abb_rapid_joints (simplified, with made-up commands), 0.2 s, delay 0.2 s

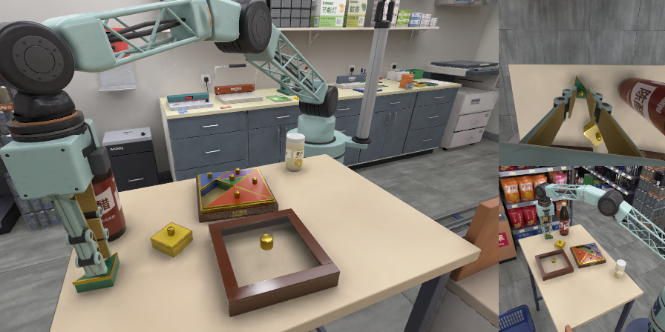R joints 12 59 41 0 80 41, 1059 -215 61, -1 0 -100, -80 -60 0, 28. Torso joints 158. Base. Camera 1291 192 425, -83 -35 -44, -39 92 -1
MoveAbsJ [11.9,59.4,40.8,0.2,80.2,41.4], v10, fine, tool0;
g_MoveTo 28.2;
Set_torso [157.9];
Set_base [0.0,0.0,0.0];

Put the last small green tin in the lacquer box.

MoveAbsJ [11.8,59.1,42.1,0.0,78.6,41.5], v30, fine, tool0;
g_MoveTo 0.0;
